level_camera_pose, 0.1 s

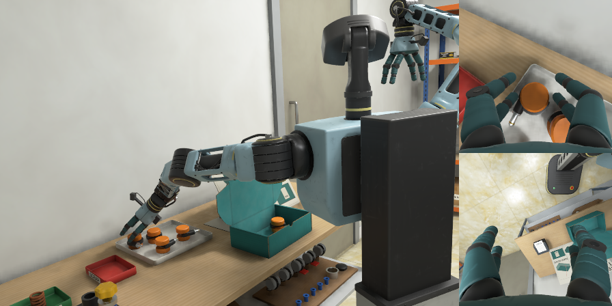R 571 67 1326, 0 100 0, -93 0 -38, 112, tips 19 -66 131, 19 66 131, -19 66 131, -19 -66 131. L -397 544 1347, -69 71 16, 23 0 97, 59, tips 19 38 131, 19 -37 131, -19 -37 131, -19 37 131. Base. Camera 607, -2 20 98, 100 7 0
R643517581500600500407500462112t500500500i500500500m500500500r500500500 L401636587431571516523500597059t500500500i500500500m500500500r500500500 B500500500

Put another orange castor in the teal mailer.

R643517581500600500408500462112 L401636587431571516523500597049t500495500i500505500m500505500r500495500
